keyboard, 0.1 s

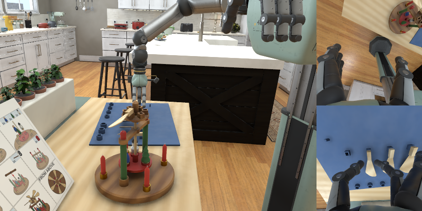R -81 421 1216, 0 100 -5, 5 -5 -100, 24, tips 0 -22 145, 23 102 129, 0 20 147, -23 102 129. L 153 14 438, 0 100 0, -27 0 96, 126, tips 0 76 145, 23 -74 147, 0 -74 147, -23 -74 147. Base. Camera 493, 1 34 94, 100 -3 0

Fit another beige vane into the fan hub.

R> d1 s2
